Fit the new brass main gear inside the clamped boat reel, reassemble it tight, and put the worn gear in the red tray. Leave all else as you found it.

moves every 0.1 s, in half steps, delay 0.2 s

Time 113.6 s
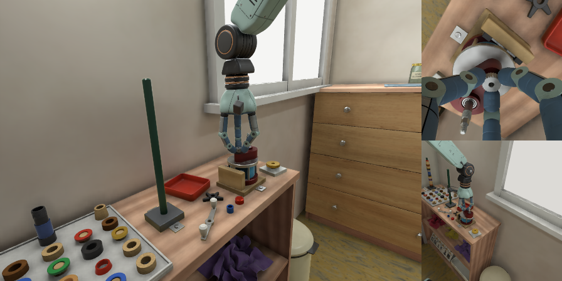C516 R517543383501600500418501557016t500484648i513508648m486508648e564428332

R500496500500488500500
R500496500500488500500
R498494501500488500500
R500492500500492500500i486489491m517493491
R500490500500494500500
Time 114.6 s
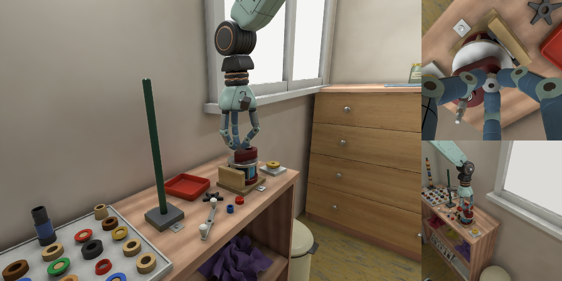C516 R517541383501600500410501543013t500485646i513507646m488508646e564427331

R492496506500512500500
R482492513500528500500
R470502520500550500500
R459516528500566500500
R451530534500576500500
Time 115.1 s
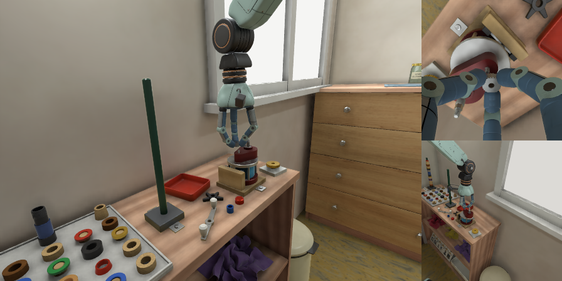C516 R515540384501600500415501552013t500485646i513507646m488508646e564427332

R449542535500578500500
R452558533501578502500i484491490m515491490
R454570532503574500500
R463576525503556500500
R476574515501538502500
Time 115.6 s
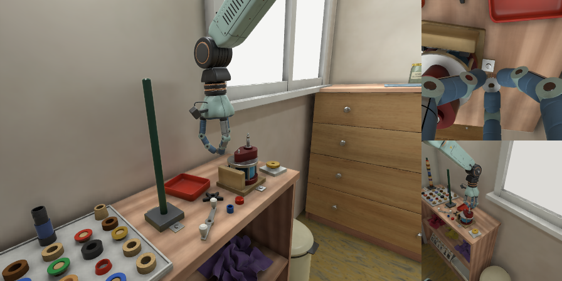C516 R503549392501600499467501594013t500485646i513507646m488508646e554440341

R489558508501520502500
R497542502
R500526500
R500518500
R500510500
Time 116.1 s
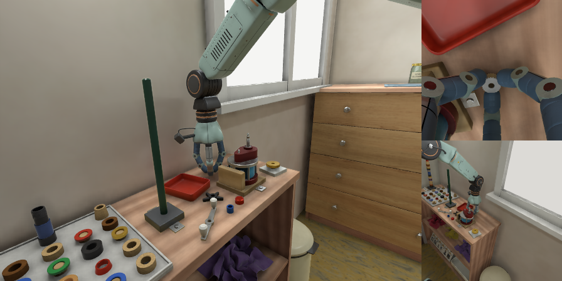C516 R497566396501600500498500600013t500485646i512507646m488508646e547454347

hold
hold
Rt500506497i492495496m508495496
Rt500499500i500499500m501500500
Rt500498500i502501500m498501500
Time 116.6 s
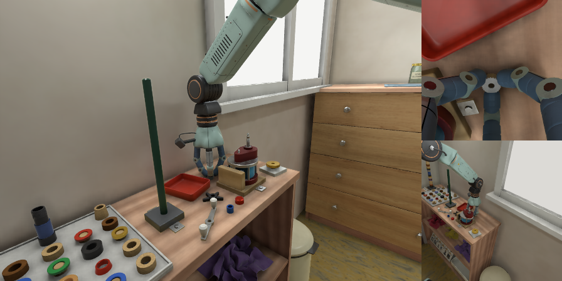C516 R497568396500600500497500600013t500485646i512507646m487507646e547455347

Rt500496500i504502500m497502500
Rm497502500
Rt500497500i503502500
Ri503502500m498501500
Rt500498500
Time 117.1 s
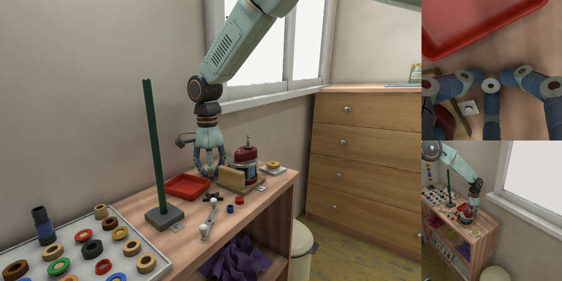C516 R497568396500600500497500600021t500481646i515509646m484509646e547455347

R500488500m498501500
R501464502500498500500m499501500
R507434500500482500500t500488500i511506500m489507500
R516412495500460500500t500481501i518510501m483510501
R525404494500438500500
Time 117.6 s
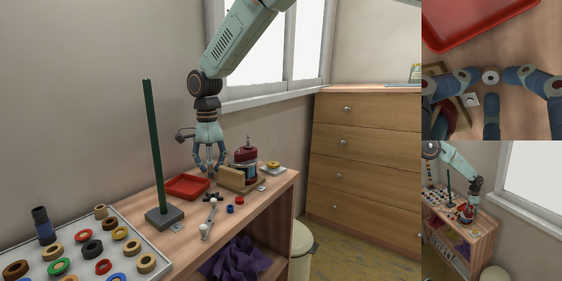C516 R497563396500600500495500600026t500478646i518511646m482510646e548453346

R532412493499422498500
R535424494499412498500t500496500
R537438493497408500500m498501500
R538448491497408500500
R536456491500408500500
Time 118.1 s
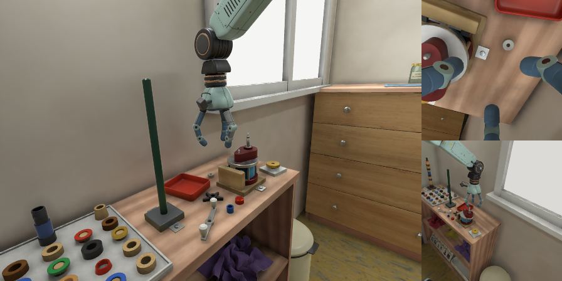C516 R505540395500600500434500575064t500459647i535520647m466520647e557437340

R536462491500408500500
R537468493499408498500
R537474493499408498500
R537480493500408500500
R537492493500410500500
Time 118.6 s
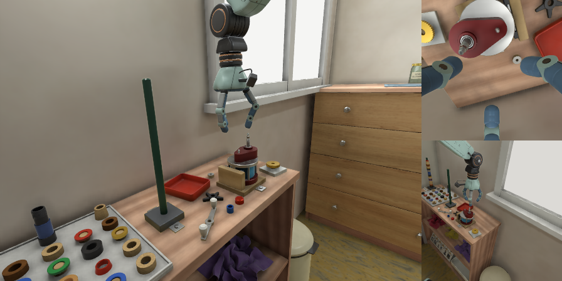C516 R515529392500600500400500499066t500459647i535520647m465520647e565428334

R536506491500412500500
R527522493500430500500
R518536497500458500500
R507544500499480498500
R503546500
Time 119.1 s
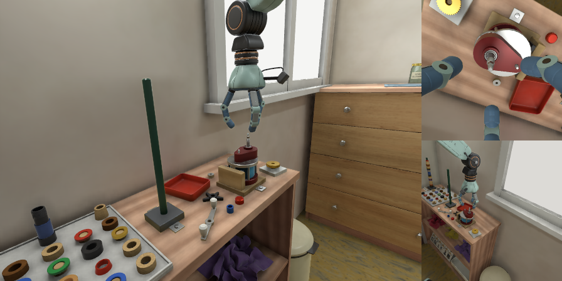C516 R524531390499600501427500432066t500459647i535520647m465520647e570423331

R500548500
R500546500
R500546500
R500540500
R500530500
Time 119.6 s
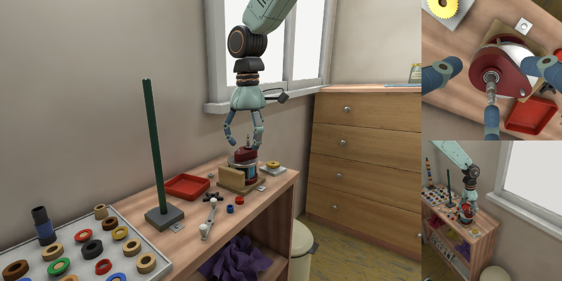C516 R524543390500600500431500428066t500459647i535520647m465520647e567427335

R500516500
hold
hold
hold
Rt500506500i495497500m505497500
hold
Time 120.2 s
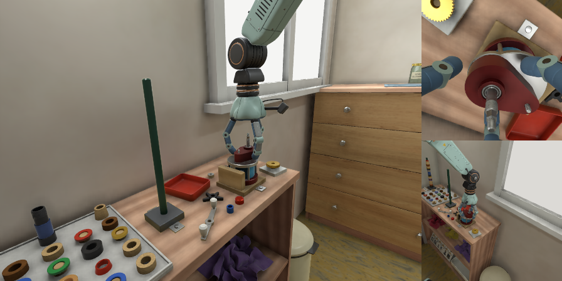C516 R524549390500600500431500428066t500459647i535520647m465520647e565430337

Rt500506500
Rt500506500i495497500m505497500
Rt500506500i495497500m505497500
Rt500506500i495497500m505497500
Rt500503499i496498499m504498499
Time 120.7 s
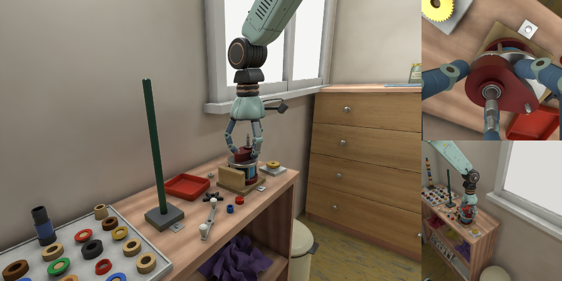C516 R524549390500600500431500428051t500467647i530517647m471517647e565430337

Rt500507497i491495496m509495496
Rt500511495i486492494m514492494
Rt500512496i485492494m515491494
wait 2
R500496500
R500492500
R500484500
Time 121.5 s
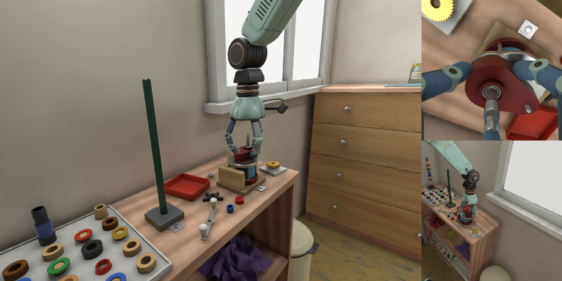C516 R524549390500600500431500428048t500469646i528516646m472516646e565430337

R500474500
R500464500
R500458500
R500458500
R500456500
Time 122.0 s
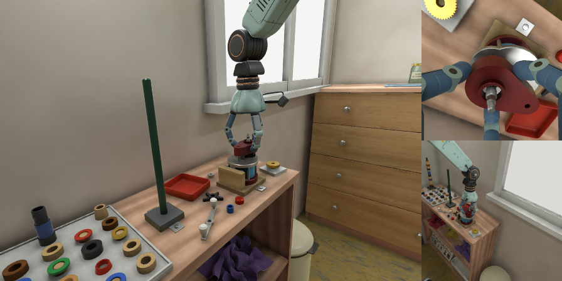C516 R524543390500600500431500428048t500469646i528516646m472516646e566428335

R500458500
R500462500
R500472500
hold
hold
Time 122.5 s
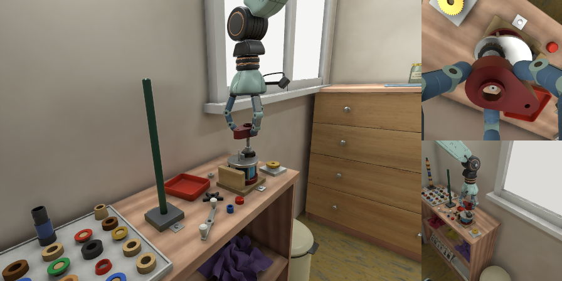C516 R524532390500600501431500428048t500469646i528516646m472516646e570424331

hold
R502486509500502500500
R506478521500506500500m515493495
R513492540500512500500
R517518560500518500500
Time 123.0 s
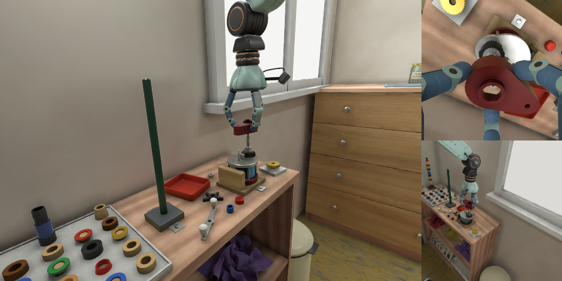C516 R525529391500600500430500428048t500469646i528516646m472516646e570423331

R521548572500522500500
R520570570500520500500
R517588560500518500500
R513596548503514500500
R511598534503510500500
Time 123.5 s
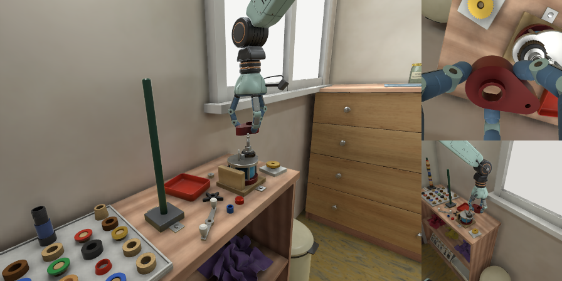C516 R529537406500600500420500440048t500469646i528516646m472517647e568431342

R507594522501508502500
R504576512
R501556504
R500536500502500499500
R499522498
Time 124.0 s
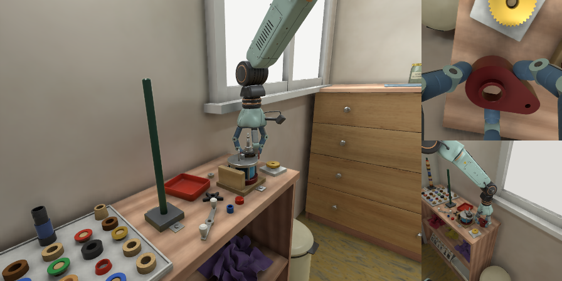C516 R532561415500600500415500448048t500469646i528516646m472517647e564445355

R499510498
hold
hold
Rt500505499i492496498m508496498
Rt500499500i499500500m501500500
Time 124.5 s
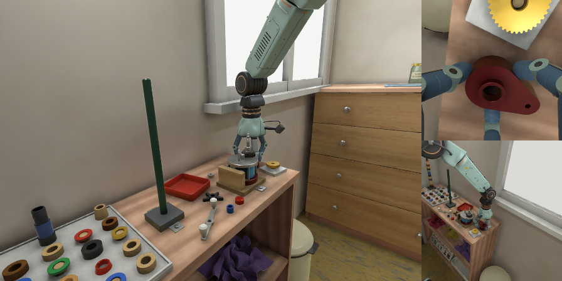C516 R531567415500600501415501448048t500469646i528516646m472517646e563448357

Rt500498500i502501500m498501500
Rt500496500i503502500m497502500
Rt500494500i505503500m495503500
hold
Ri502501500m497501500
hold
R500492500
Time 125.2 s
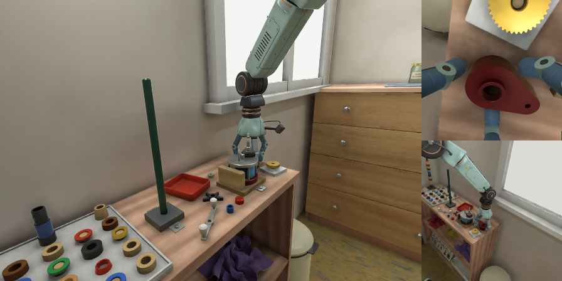C516 R531567415500600501415501448061t500462647i534519647m467520647e563448356

R500474500
R501452502
R500436500
R500436500
R500448500
R500464500
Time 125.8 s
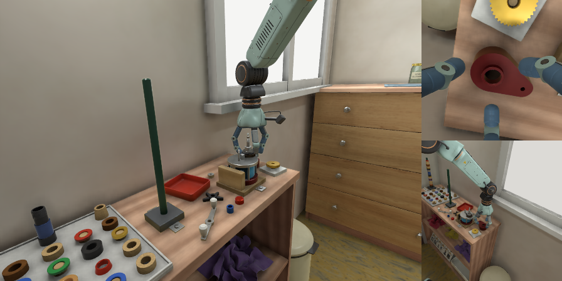C516 R532558415500600501415501448062t500462647i534519647m466519647e565443353

R500484500
hold
hold
R500500500t500499500
Rt500493502i505503502m495503502
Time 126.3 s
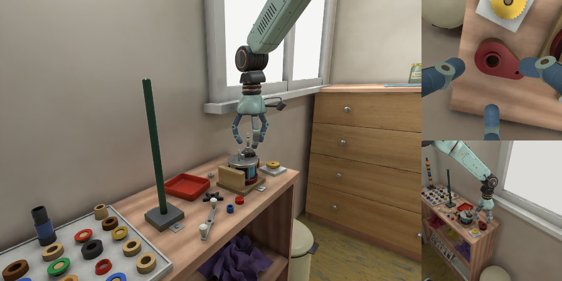C516 R532550415500600501415501448062t500462647i534519647m466519647e566439351

Rt500480503i517510503m483510503
Rt500468502i529517502m471517502
Rt500465498i531518498m469518498
Ri522513496m478513496
Rt500488497
hold
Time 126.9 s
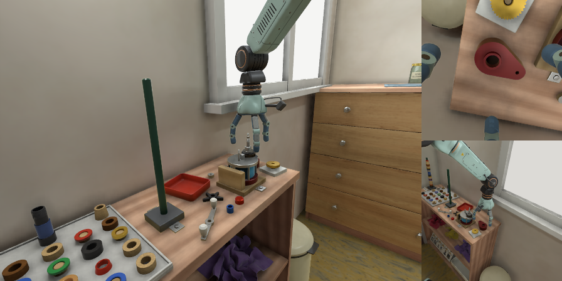C516 R532550415500600501415501448123t500430650i560535650m440535650e566439351

hold
hold
R511484492t500506500i494497500m505497500
R523466481500498500500t500513500i489494500m510494500
R528442467500494500500t500512500i490494500m510494500
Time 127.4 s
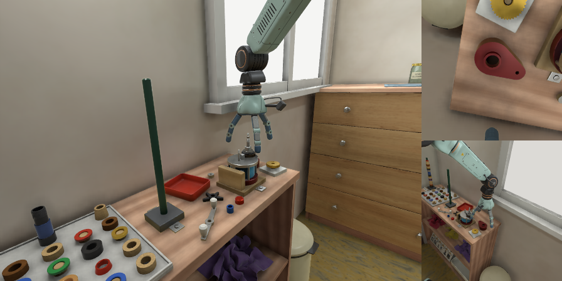C516 R532550415500600501415501448142t500418647i571541646m429541647e566439351

R524428455500488500500t500509500i490494500m509494500
R513420443500484500500t500506500i490494500m510494500
R500422436500482500500t500505500i490494500m510494500
R487436435499482498500t500505500i490494500m510495500
R475454439497482500500t500507500i490494500m510495500
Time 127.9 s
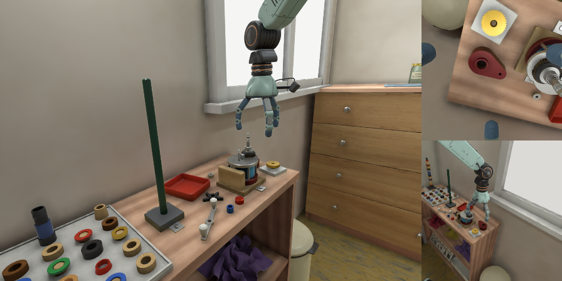C516 R537534405500600501419501441115t500433647i556532647m443532647e573426339

R467484452497484500500t500508500i490494500m510494500
R463514467499486498500t500508499i490494497m510494499
R460542483500490500500t500508500i490494494m510494495
R464560495498494501500t500509500i490494490m510494491
R474562499t500509500i489494489m511493487
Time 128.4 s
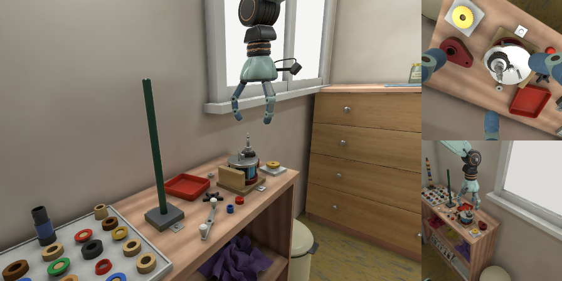C516 R530526391500600501429501430085t500444647i540523646m458524647e574420329

R486552501t500511495i492495492m510495490
R494544502t500512491i497498496m503498495
R498542501t500512488i498499498m503499498
R501540502t500511491m501499499
R501534502t500506499i496498498m504498498
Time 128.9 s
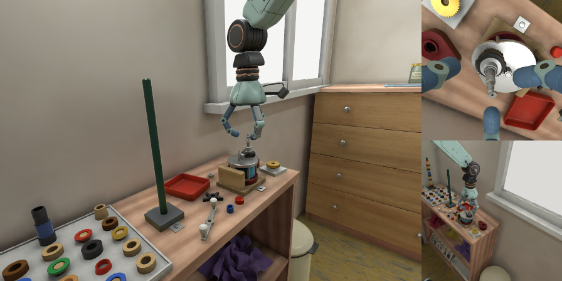C516 R524540390500600500431500428051t500460642i526515633m474515633e567427334

R500520500t500496504i499500500m501499500
Rt500498500
Rt500502496
Rt500503496i500499500
R502502499t500502498i497498499m503498499
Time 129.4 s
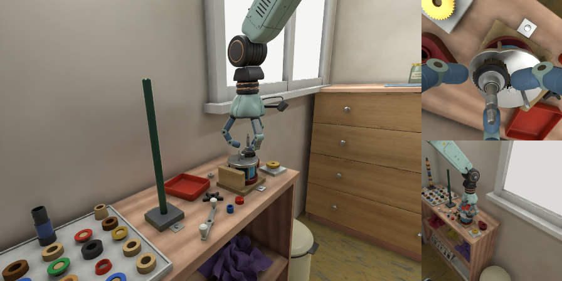C516 R524547390500600500431500428044t500466637i524514632m476514632e565429337

R502514499t500499500i499499500m501500500
R502524499t500502499i497498499m503498499
R500518500t500500499i501500500m500501500
R500506500t500502499i498499499m502499499
Ri503502501m498501501
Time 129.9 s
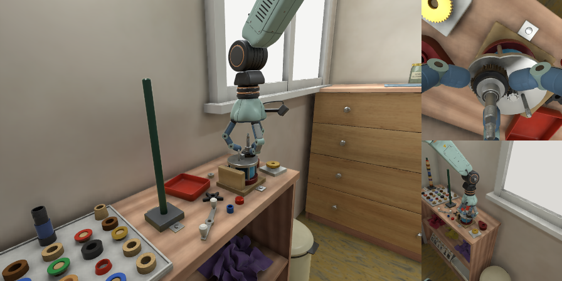C516 R525551390500600500431500428039t500470633i522513632m477513632e564430338

Rt500506500i497498501m503498501
Rt500506500
Rt500505500i496498500m504498500
Rt500504500i495498500m504497500
Rt500503500i496498500m504497500
Rt500499500i499500500m501500500
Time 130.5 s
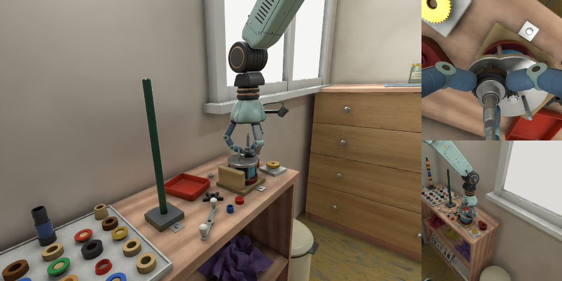C516 R525551390500600500431500428031t500476632i520511633m480512633e564431338

Rt500501499i497498498m503499498
Rt500502497i495497496m505498496
Rt500502498i495497497
Rm505498497
hold
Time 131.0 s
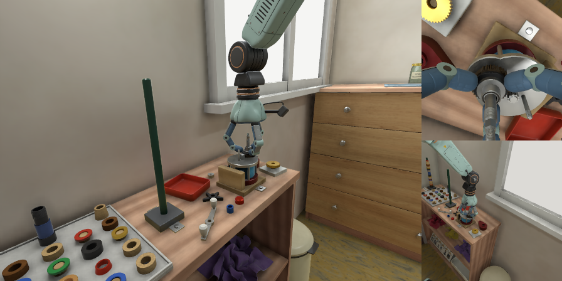C516 R525551390500600500431500428029t500476632i519511633m481511633e564431338

hold
R500494500
R500488500
R500480500
R500476500
R500472500
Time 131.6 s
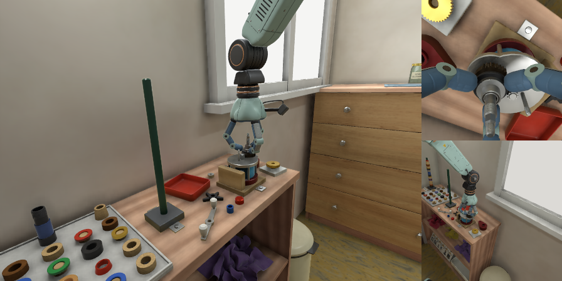C516 R524549390500600500431500428029t500476632i519511633m481511632e565430338

R500472500
R500472500
R500474500
R500474500
R501472502
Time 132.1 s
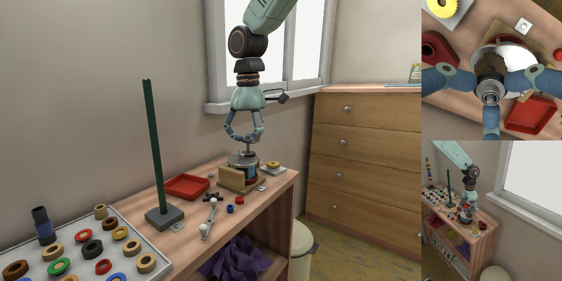C516 R524542390500600500431500428029t500476632i519511633m481511632e567427335

R501472502
R500476500
R500484500
hold
R500500500
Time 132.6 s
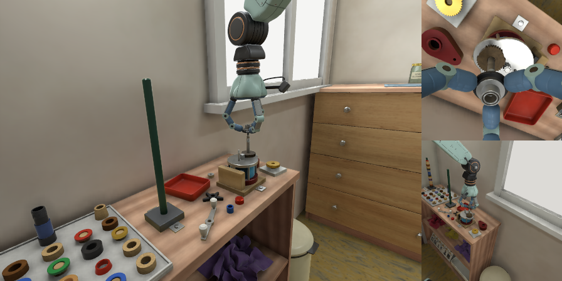C516 R525535390500600500431500428029t500476632i519511633m481511632e569425332

hold
R501500502
R512500506
R525500514
R539508523
R551518529
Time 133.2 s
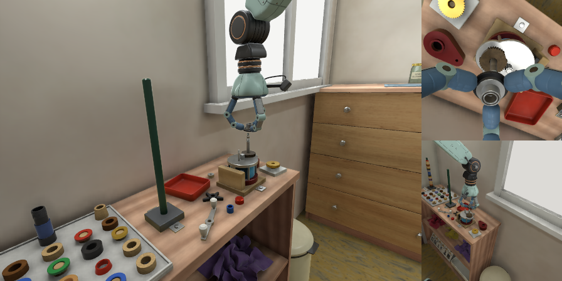C516 R526534391500600500431500428029t500476632i519511633m481511632e569424332

R553526531
R551530529
R547536527
R542544523
R530550517
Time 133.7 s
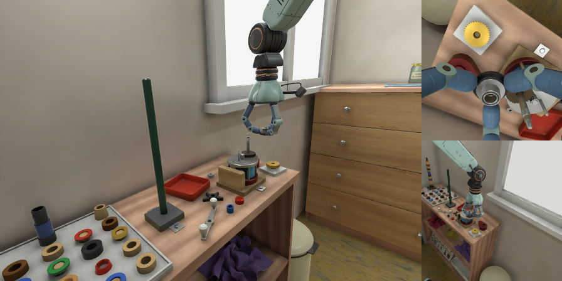C516 R540541399500600500431500428029t500476632i519511633m481511632e572425337

R520556510
R508552504i495498497m504497498
R501542502
R500524500
hold
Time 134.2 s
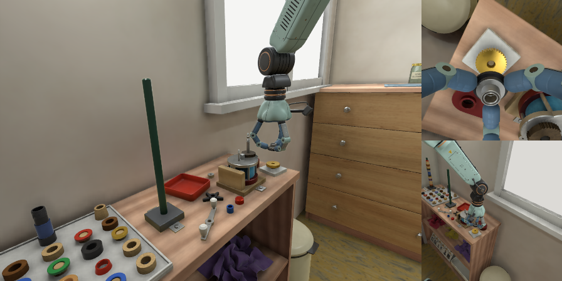C516 R546554402500600500431500428029t500476632i519511632m481510632e572430345

hold
hold
R500512500
R502526499
R500530497
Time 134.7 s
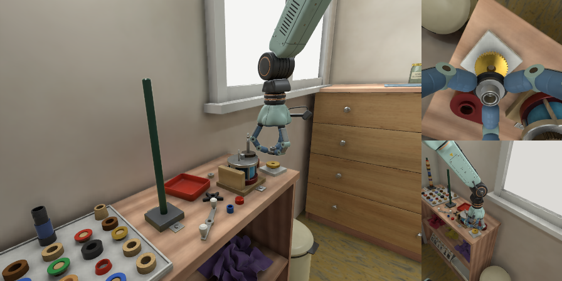C516 R546556402500600500431500428029t500476632i518511632m480510633e571432346

R500528497
R502520499
R500512500
R500508500
R500508500
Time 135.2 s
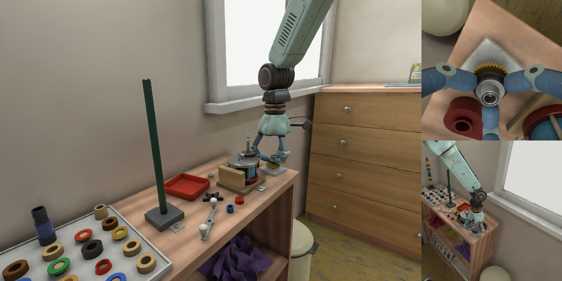C516 R546563402500600500431500428029t500476632i518511632m480510633e569435349

hold
hold
hold
Rt500501500i498499499m503499499
Rt500499500i499500500m501500500
Rt500498500i502501500m498501500
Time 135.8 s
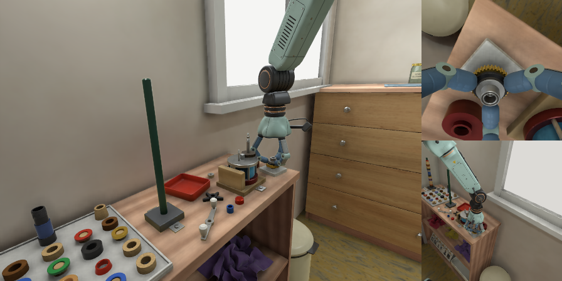C516 R546564402500600500431500428029t500476632i518511632m480510633e569436349

Rt500495500i504502500m496502500
Rt500494500i508504500m492505500
Ri507504500m494504500
Rm496503500
hold
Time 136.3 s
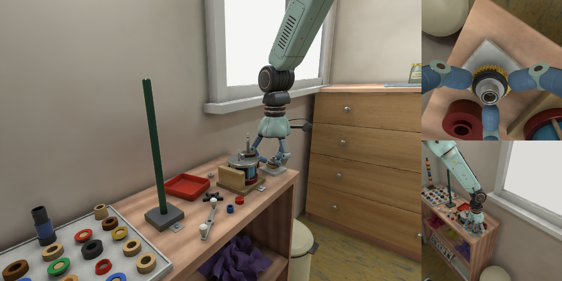C516 R546564402500600500431500428040t500470632i523513632m475513633e569436349

R500492500
R500476500
R500474500
R500486500
hold
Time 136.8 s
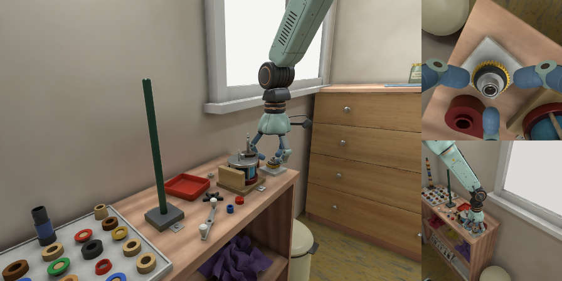C516 R546561402500600500431500428046t500469632i527515632m473515633e569435348

R500500500
hold
Rt500498502i502501502m499502501
Rt500488510i511506510m489507509
Rt500469515i527516515m473516515
Rt500457512i536521512m464521512
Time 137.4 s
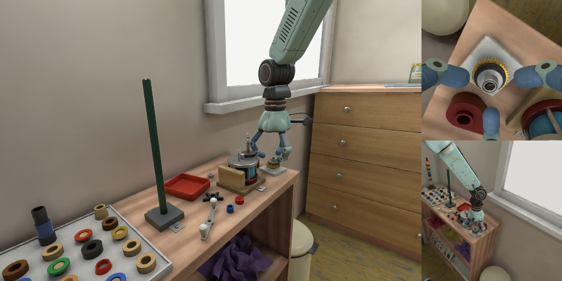C516 R546560402500600500431500428048t500468634i528516634m472516634e570434348

Rt500463504i532519504m468518504
Rt500478499i520511499m480511499
hold
hold
hold
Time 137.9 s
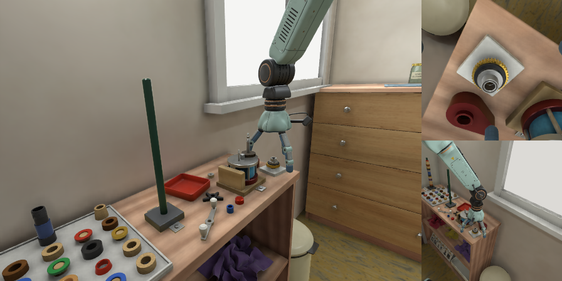C516 R546560402500600500431500428142t500419647i569540647m431540647e570434348

R500478500t500513500i489494500m511494500
R500454500t500513500i489494500
R500434500t500511500i490495500m510495500
R499424498t500506499i491495499m509495499
R492428496t500505500i490494500m510494500
R483438490t500505500i490494500m510494500
